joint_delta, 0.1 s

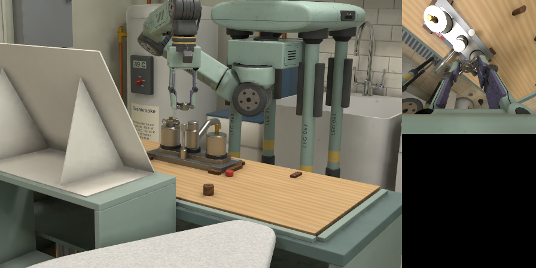R joints 71 117 -60 117 -52 102 12, 569 -11 169, 0 -1 -100, 71 -71 0, 37. Torso joints 574. Camera 1732 893 412, -79 -57 -22, -59 81 2

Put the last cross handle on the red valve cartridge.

R409498493489494499578492
